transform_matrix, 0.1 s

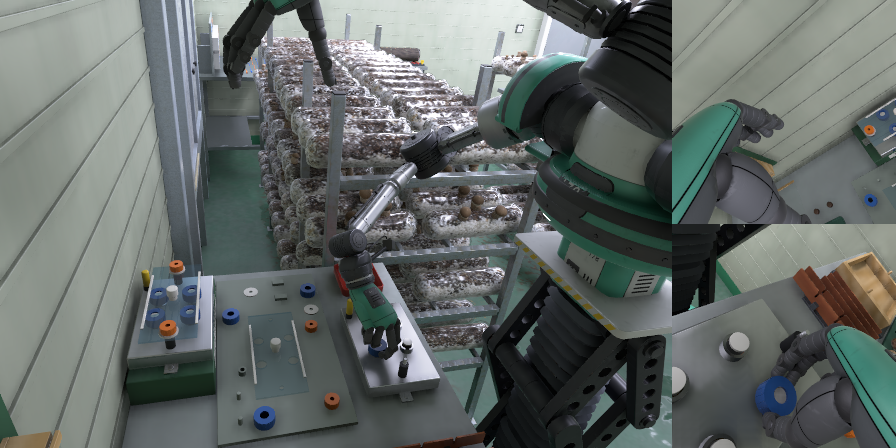R 325 -124 55, -1 1 -100, -41 91 1, 31, tips 14 23 124, 24 68 126, 7 68 125, -10 40 61, -21 40 55. L 533 -51 605, 0 0 -100, -100 0 0, 96, tips 15 12 123, 21 -106 124, 4 -106 125, -13 -107 122, -28 -104 102. Base. Camera 603 526 720, -22 -85 -48, -97 22 6
right matrix: -0.910 -0.414 -0.005 0.325 -0.415 0.910 0.009 -0.124 0.001 0.010 -1.000 0.055; gripper: 0.031; thumb: 0.014 0.023 0.124; index: 0.024 0.068 0.126; middle: 0.007 0.068 0.125; ring: -0.010 0.040 0.061; little: -0.021 0.040 0.055
left matrix: 0.000 -1.000 -0.001 0.533 -1.000 0.000 0.002 -0.051 -0.002 0.001 -1.000 0.605; gripper: 0.096; thumb: 0.015 0.012 0.123; index: 0.021 -0.106 0.124; middle: 0.004 -0.106 0.125; ring: -0.013 -0.107 0.122; little: -0.028 -0.104 0.102
base: 0.000 0.000 0.000

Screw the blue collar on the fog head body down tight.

right matrix: -0.999 -0.045 -0.001 0.325 -0.045 0.999 0.013 -0.123 0.000 0.013 -1.000 0.055; gripper: 0.016; thumb: 0.016 0.038 0.121; index: 0.023 0.060 0.124; middle: 0.007 0.061 0.123; ring: -0.010 0.040 0.058; little: -0.021 0.040 0.054
left matrix: 0.000 -1.000 -0.001 0.533 -1.000 0.000 0.002 -0.050 -0.002 0.001 -1.000 0.605
